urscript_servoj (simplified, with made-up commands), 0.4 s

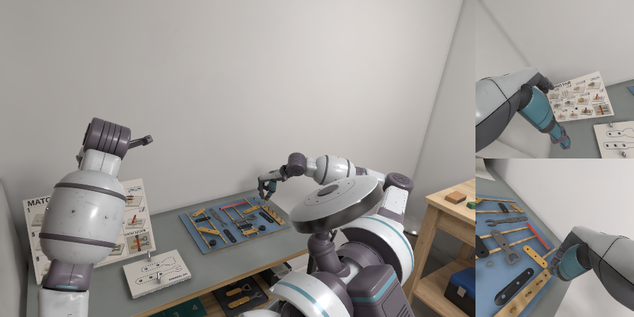R joints 129 81 -83 120 72 -62 34, 704 -388 84, 10 1 -99, 98 16 10, 0, tips 21 49 153, 24 69 155, 9 54 85. L joints 144 68 -54 106 82 -97 38, 659 397 450, 24 -8 -97, -97 -4 -24, 119, tips 22 14 152, 30 -130 154, 6 -130 154. Torso joints 270. Base. Camera -164 690 884, 64 -65 -40, -70 -71 3
right: servoj([2.2602, 1.4125, -1.4501, 2.0914, 1.2596, -1.0756, 0.5989])
right: rq_move(255)
right: set_thumb([0.021, 0.049, 0.153])
right: set_index([0.024, 0.069, 0.155])
right: set_middle([0.009, 0.054, 0.085])
left: servoj([2.5174, 1.1815, -0.9350, 1.8447, 1.4257, -1.6862, 0.6647])
left: rq_move(0)
left: set_thumb([0.022, 0.014, 0.152])
left: set_index([0.030, -0.130, 0.154])
left: set_middle([0.006, -0.130, 0.154])
set_torso([0.270])
set_base([0.000, 0.000, 0.0000])

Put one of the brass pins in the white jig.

right: servoj([2.3160, 1.2698, -1.4509, 2.1583, 1.1887, -1.2021, 0.8216])
right: set_thumb([0.023, 0.063, 0.148])
right: set_index([0.027, 0.055, 0.150])
right: set_middle([0.009, 0.055, 0.080])
left: servoj([2.5127, 1.1844, -0.9362, 1.8486, 1.4256, -1.6822, 0.6661])
set_torso([0.272])
set_base([0.000, 0.000, 0.0001])
